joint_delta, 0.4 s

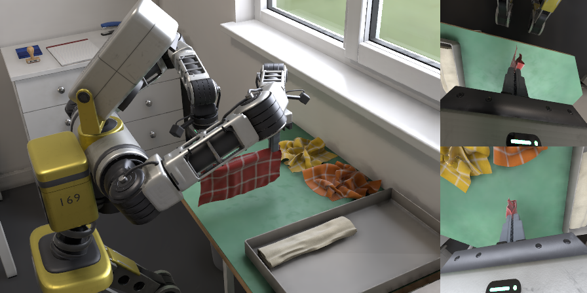R joints 116 9 -112 74 -60 82 57, 489 -19 152, 0 0 -100, 0 -100 0, 2. L joints 111 13 -90 114 110 -86 100, 291 -17 154, 0 0 -100, 1 100 0, 2. Torso joints 296. Base. Camera -143 -1078 875, 35 79 -50, 90 -43 -5

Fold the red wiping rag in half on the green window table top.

R498426497452504482524498 L496591499570498492480498 T501 B500500500
